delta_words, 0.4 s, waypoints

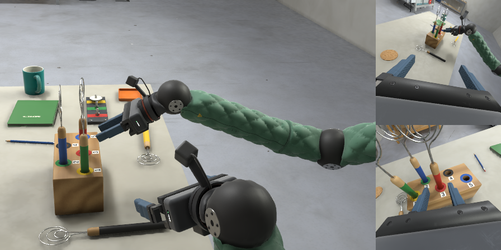R -190 581 1195, -87 50 -4, -5 -1 100, 46. L 3 446 701, -40 40 83, 87 -13 48, 110. Camera 750, 2 42 91, 100 -5 0

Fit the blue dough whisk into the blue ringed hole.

R right 13 up 53 ccw 2 tipright 6 open 40 L right 0 tipaway 0
